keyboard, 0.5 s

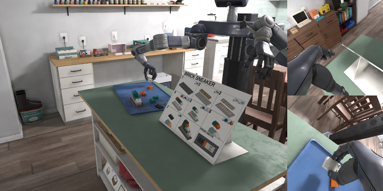R 42 511 1680, -4 96 -29, 96 12 26, 25, tips 15 28 124, 23 68 125, 6 68 124, -10 40 60, -21 40 54. L 449 253 924, -37 93 -7, -8 5 100, 96, tips 15 12 123, 21 -106 124, 4 -106 125, -13 -107 122, -28 -104 102. Base. Camera 569, 0 36 93, 100 1 0

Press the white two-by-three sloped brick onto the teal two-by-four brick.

R> a13 r27 s57 i3 q32 j20 x14 ring 0 1 -1 little 0 1 -1 L> s1
